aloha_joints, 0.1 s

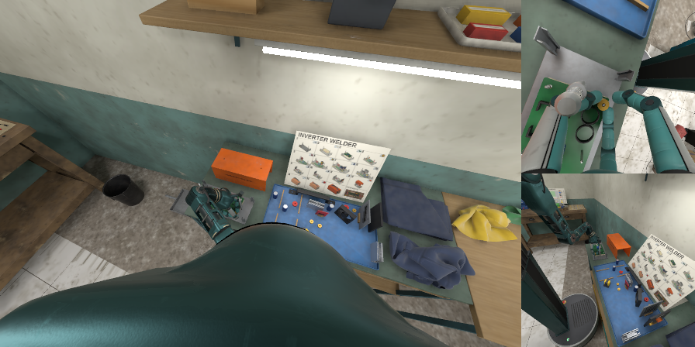R joints -51 16 75 -44 -94 -124, 353 189 42, -16 -40 -90, -96 28 5, 19, tips 0 -19 152, 14 8 151, -16 9 152. Torso joints 791. Base. Camera 96 11 852, 53 10 -84, 19 -98 0
[-0.890, 0.277, 1.301, -0.760, -1.646, -2.172, 0.13, 0.000, -0.019, 0.152, 0.014, 0.008, 0.151, -0.016, 0.009, 0.152, 0.791, 0.000, 0.000, 0.000]

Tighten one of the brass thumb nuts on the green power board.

[-0.890, 0.270, 1.305, -0.759, -1.631, -2.182, 0.17, 0.000, -0.023, 0.154, 0.017, 0.009, 0.152, -0.018, 0.010, 0.153, 0.791, 0.000, 0.000, 0.000]
